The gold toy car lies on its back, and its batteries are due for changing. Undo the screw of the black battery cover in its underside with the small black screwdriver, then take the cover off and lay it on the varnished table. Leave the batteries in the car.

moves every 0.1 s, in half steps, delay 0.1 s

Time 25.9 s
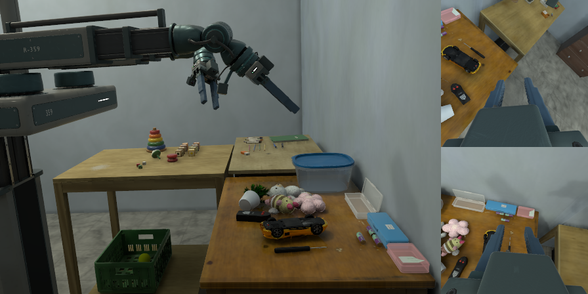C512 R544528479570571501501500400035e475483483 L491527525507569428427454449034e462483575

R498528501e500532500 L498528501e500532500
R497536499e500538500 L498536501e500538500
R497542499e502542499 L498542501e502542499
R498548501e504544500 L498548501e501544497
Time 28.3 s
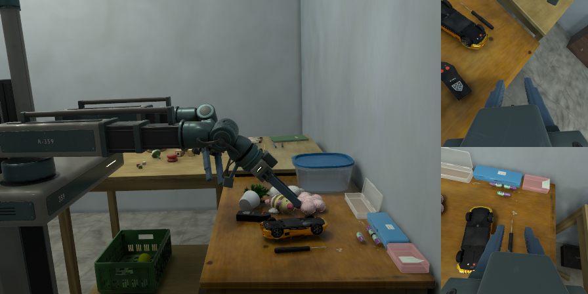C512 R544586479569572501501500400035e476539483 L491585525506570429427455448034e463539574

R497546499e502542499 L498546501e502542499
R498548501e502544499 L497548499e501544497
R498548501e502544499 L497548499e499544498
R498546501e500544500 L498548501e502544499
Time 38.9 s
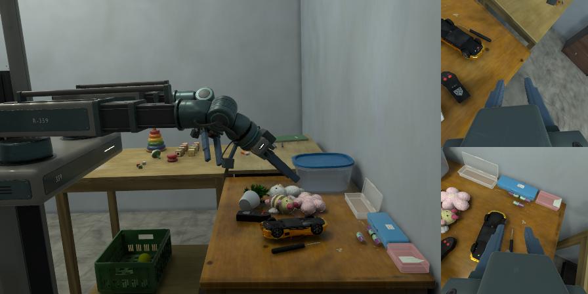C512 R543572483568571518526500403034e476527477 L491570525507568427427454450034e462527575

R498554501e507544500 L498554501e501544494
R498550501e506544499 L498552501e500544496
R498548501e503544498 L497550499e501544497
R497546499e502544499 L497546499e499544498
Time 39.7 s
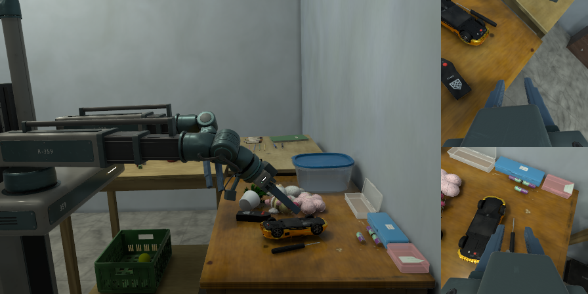C512 R543592483567572517525500403034e476547477 L491590525506570428427454449034e463547575

R498546501e501542497 L498546501e500542500
R498546501e502542499 L498546501e500542500
R498548501e502544499 L498548501e499544498
R497542499e499544498 L498542501e500544500
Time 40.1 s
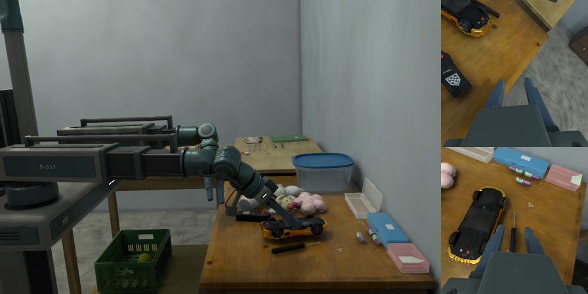C512 R543602483567572517526500403034e476557477 L491600525506569428427454449034e463557575

R497532499e493542497 L497534499e499542506
R498518501e496526498 L497518499e499526503
L498504501
hold
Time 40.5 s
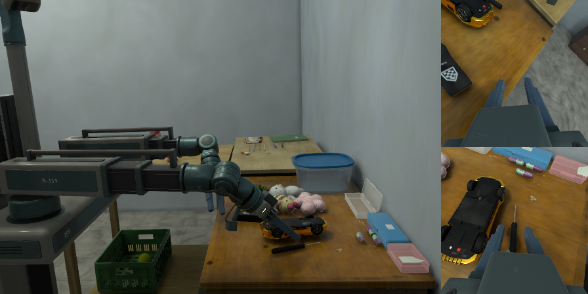C512 R543610483568571518525500403034e475565477 L491608525507568427427453450034e462565575

hold
hold
R498500501500498500500
R499504498499498503500
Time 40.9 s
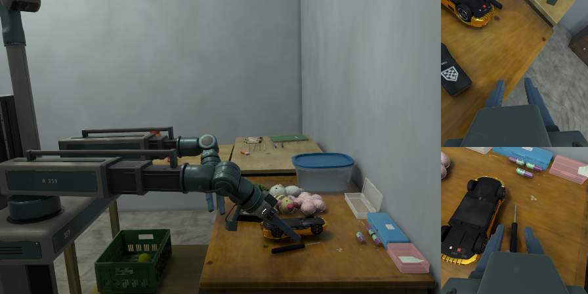C512 R543610483568571518526500403034e476565477 L491608525507568427427453450034e462565575

R499508498499498506500
R499510498500498507500
R498510501498500508500
R497510499498500508500
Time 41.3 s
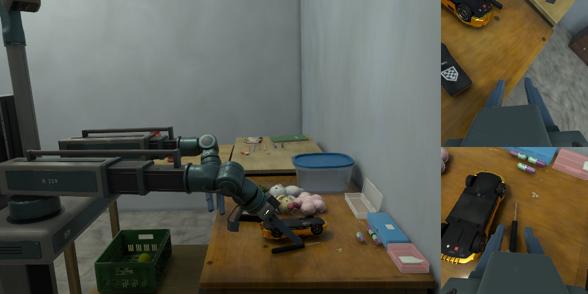C512 R543612483564575518527500404034e478565477 L491608525507568427427454450034e462565575

R498508501498500508500
R499508498498500508500
R498508501498500508500
R498508501498500508500
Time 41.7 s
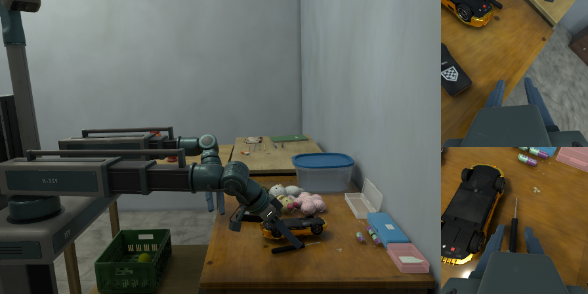C512 R543615483559579517527501404034e481565477 L491608525507568427427454450034e462565575

R498508501497500507500
R498506501499500506500
R498502501499500503500
R497502499499500503500
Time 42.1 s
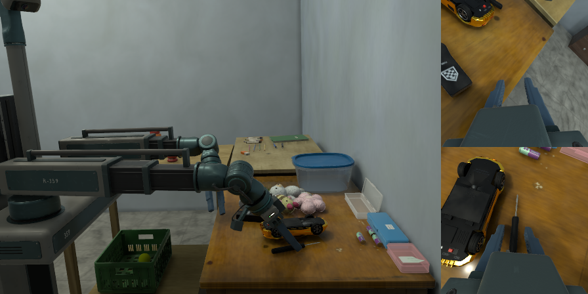C512 R543617483555582516527501404034e483565478 L491608525507568427427454450034e462565575

hold
R498500501499500503500
R498502501
R498502501499500503500
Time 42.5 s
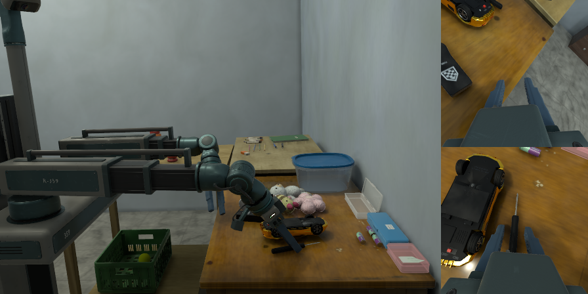C512 R543617483553583515527501404034e484565478 L491608525507568427427454450034e462565575

hold
R500500500498500501500
R500502500499500503500
R498502501499500503500
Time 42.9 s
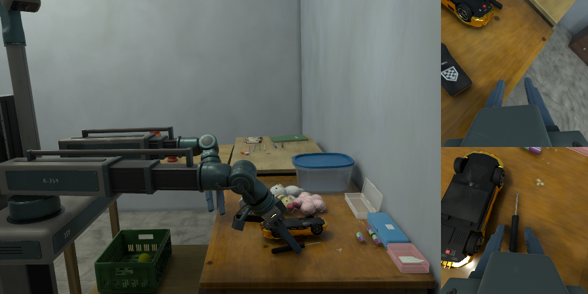C512 R543618483552584515527500404034e485565478 L491608525507568427427454450034e462565575

R498498501500500500500
hold
hold
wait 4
R498496501500498500466
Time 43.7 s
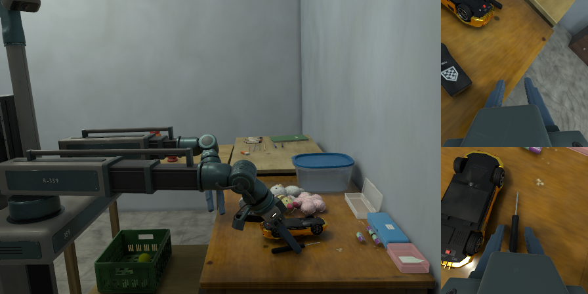C512 R543618483552584515527500404034e486565478 L491608525507568427427454450034e462565575

hold
hold
hold
hold
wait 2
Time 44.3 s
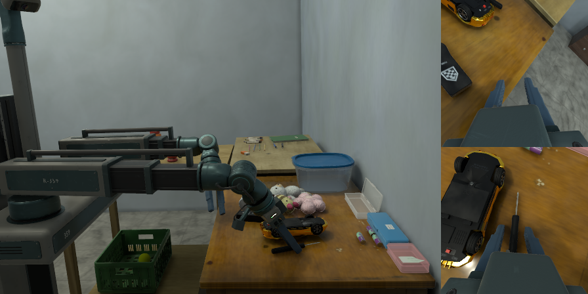C512 R543618483552584515528500404034e485565478 L491608525507568427427454450034e462565575

hold
hold
hold
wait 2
R498494501 L498494501
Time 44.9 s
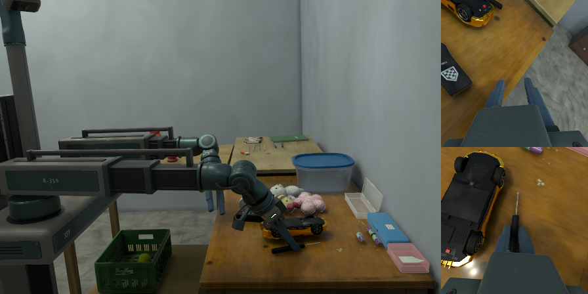C512 R543618483552584515528500404014e485565478 L491608525507568427427454450034e462565575

R498486501e500490500 L498486501e500490500
R499474498e499478498 L498476501e500478500
R499464498e499468498 L497464499e500468500
R498452501e497460499 L497454499e500460500
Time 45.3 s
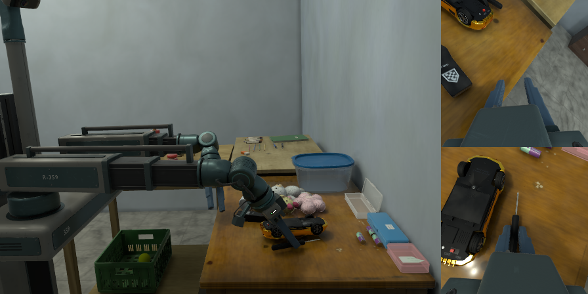C512 R543615483552584515528500404014e486563478 L491605525507568427427454450034e462563575

R498444501e493456500 L498446501e499456503
R498438501e490456499 L498440501e501456506
R498440501e492456498 L498442501e500456504
R498444501e497456499 L497446499e500456500
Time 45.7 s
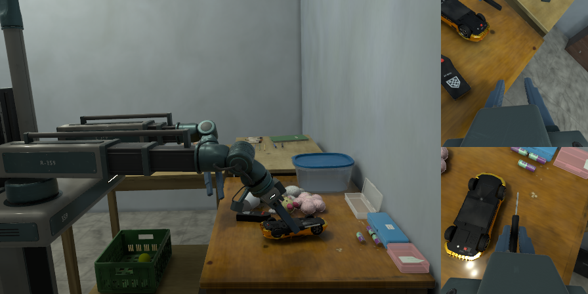C512 R543604483553583515528500404014e485553478 L491594526507567426427453451034e462553576

R498444501e497456499 L499446498e500456500
R498444501e497458499 L500448500e500458500
R497446499e497456499 L498448501e500456500
R497444499e497456499 L497446502e498456501
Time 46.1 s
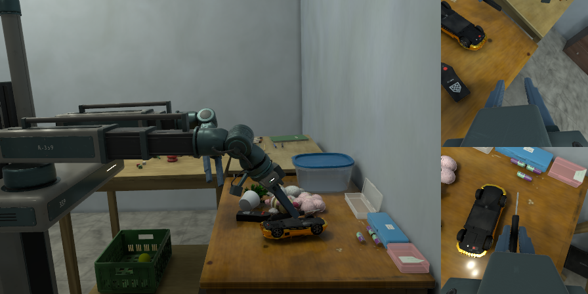C512 R543594483553583516528500404014e485543478 L491584525507567426427453451034e462543576

R498444501e497456499 L497448499e498456501
R498444501e497456499 L497446499e500456500
R498444501e498456501 L498446501e500456500
R498444501e497456499 L498446501e501456502
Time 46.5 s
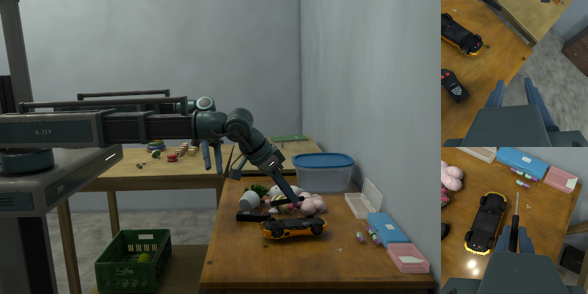C512 R543584483553583516528500404014e485533478 L491574525507567426427453451034e462533576

R498446501e498456501 L498448501e500456500
R498446501e498458501 L498450501e500458500
R498450501e500456500 L498454501e501456497
R497460499e506458501 L497462499e501458494
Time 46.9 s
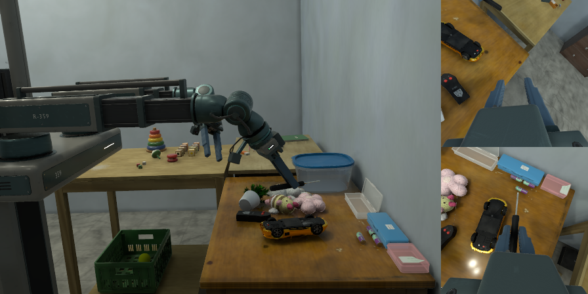C512 R543574483553583515528500404014e485523478 L491564526507567426427453451034e462523576

R497472499e503474501 L497474499e501474497
hold
hold
R498498501
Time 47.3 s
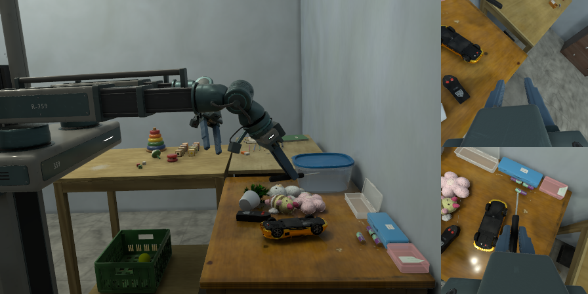C512 R543570483552584515528500404014e486517478 L491560525507568427427454450034e462517575

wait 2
R498496501506508501500 L506498499500502496500
R499496503511514503500 L515498498502506492500
R500496504514520503500 L524500497503510489500
R501498506518526506500 L530502496503512486500
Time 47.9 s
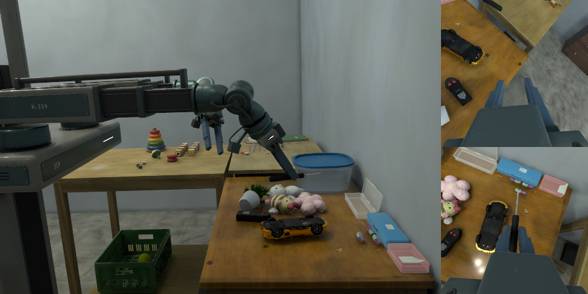C512 R543570483552584516522504403014e486517478 L493560525507568427425456451034e464517575

R500498507520528506500 L534502493504512483500
R499496506522530505500 L534500493503512482500
R499496506522530505500 L534500493503512482500
R501498506520528506500 L535500495504512483500
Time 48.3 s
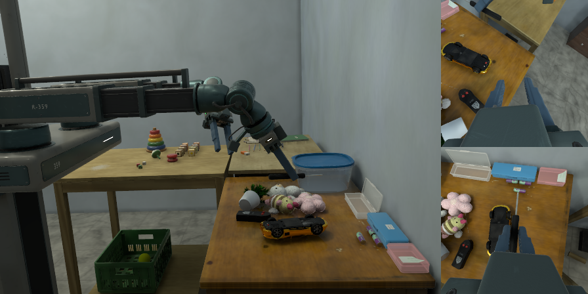C512 R543570484551584517501519402014e486517478 L500561524508569429416467457034e471517573

R501498506521528508500 L535502495504514483500
R501496506521528508500 L534500493506514482500
R500496504520528506500 L532500492506512482500
R500496507519530507500 L534500493504512483500
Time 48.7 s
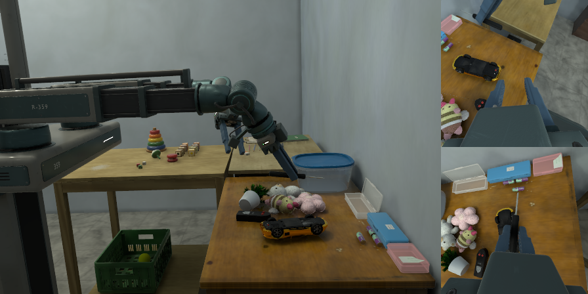C512 R544570485550584519479534408014e488517478 L508562522510571430408479466034e477517571

R500498507519530507500 L534500493504514483500
R501496506521528508500 L534498493504514483500
R500496504521528508500 L534500493504512483500
R500496504520528509500 L534500493506512482500
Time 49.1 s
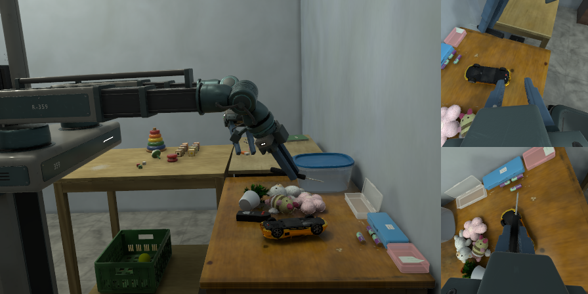C512 R544570487550584521457545422014e488517478 L516562521512571431404492475034e484517569

R500496507520530509500 L532500492506512482500
R500496507520530509500 L532498492505514485500
R501496506520528509500 L534498493505514485500
R501496506520528509500 L535498492507512484500
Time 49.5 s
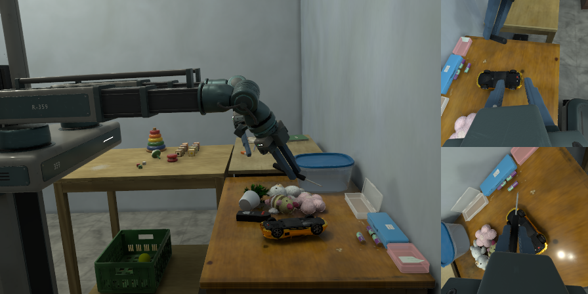C512 R545570488549584523438552441014e489517478 L523563519514572432401505485034e491517566

R500494504520528509500 L532498492507512484500
R499494506519528507500 L531498490504514483500
R501496506520528509500 L531500490504514483500
R501496506520530509500 L533500489507514484500
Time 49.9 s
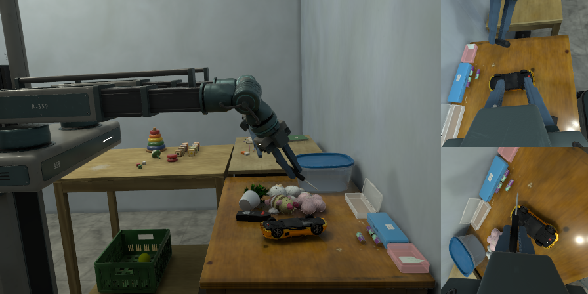C512 R545570489548584525424554464014e490517478 L531563517516573434402517495034e497517564

R500496504520530509500 L533500489507514484500
R499496506520528509500 L533498489504514483500
R500496507520528509500 L533498489504512483500
R501496506520528509500 L534498486507514484500
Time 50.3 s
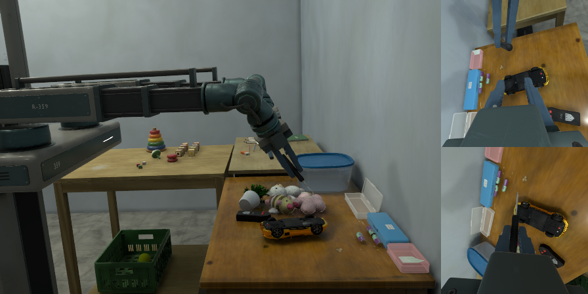C512 R546570490548584527415552490014e491517478 L539564514518574435404529507034e504517561

R501494506519528512500 L532498483507514484500
R500496504518526510500 L530498477507514484500
R499496506513520506500 L518498461505512485500
R498496504508512505500 L506498442504508488500
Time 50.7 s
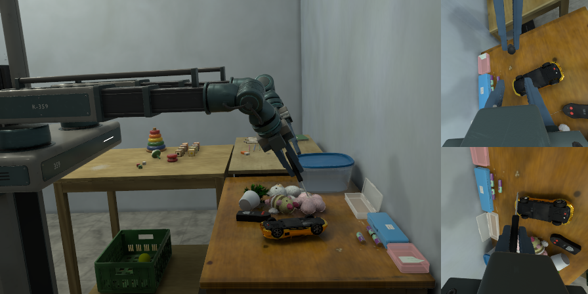C512 R547570491547584529412544515014e492517478 L546564510520575437410539518034e510517556

L494496440502504492500
L487496449499500498500
L486496466499498503500
L488496477498498504500
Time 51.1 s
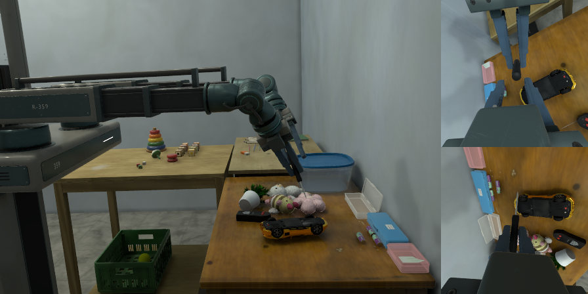C512 R546570492547584529412542522014e492517478 L546564498521575438413544522034e510517546

L492496491
L496496498
hold
hold
hold
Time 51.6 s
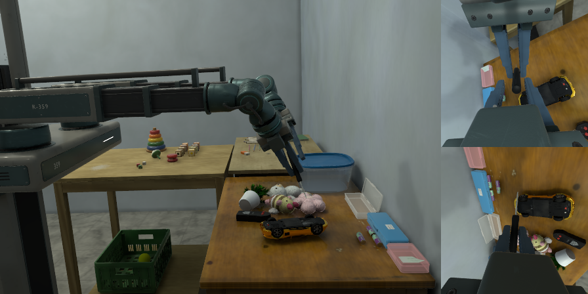C512 R546570492547584529412542522014e492517478 L545564495521575437412542521034e509517543

hold
L492496498
L487496494500500500466
L490496495
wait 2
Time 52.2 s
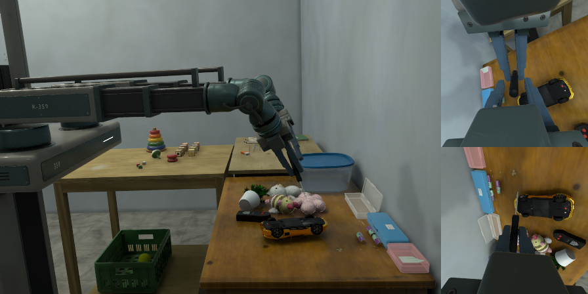C512 R546570492547584529412542522014e492517478 L544564494521575437412542521034e507517542

hold
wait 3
R498496501500502500520
hold
hold
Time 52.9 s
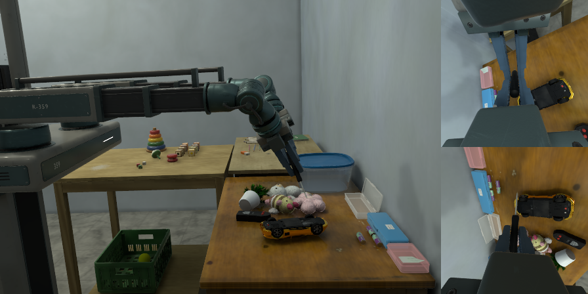C512 R546570492547584529412542522014e492517478 L544564494520575437412542522014e508517542

hold
hold
hold
hold
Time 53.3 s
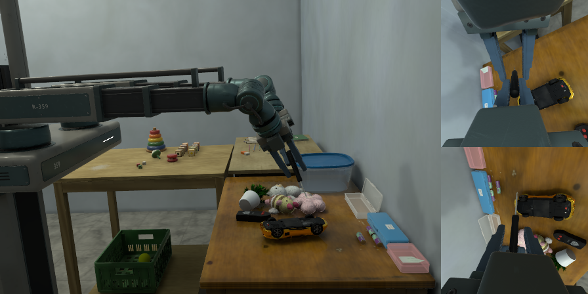C512 R547570492547584529412542522034e492517478 L544564494521575437412542521014e508517542

hold
R496496490 L498498501
R493496469 L498500501502502499500
R488496454 L500506500508506498500
R485496446 L501516502515512498500
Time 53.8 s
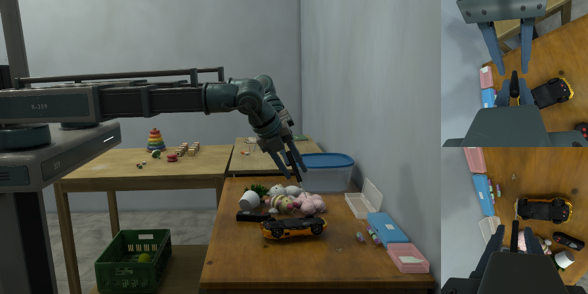C512 R546570487547584528412542522034e492517476 L544565494520576438412542523014e508517542

R487496452 L503524505521518496500
R491496470 L504526507524522497500
R493496485 L504524507526522496500
R494496490500500500500 L505524509526522496500
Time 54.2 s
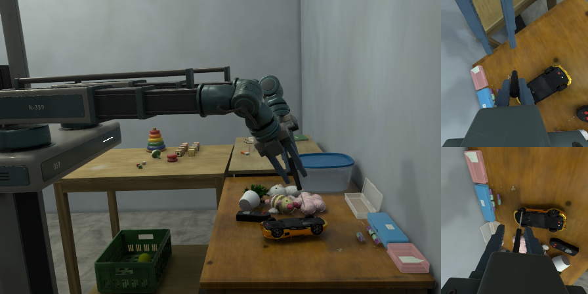C512 R544570478547583529412542522034e490517467 L545571495514585449418539542014e512517538

R495496491 L505522511527522498500
R498496492 L507520512526522500500
R498496492 L508518514526522500500
R496496493 L508514514526522500500
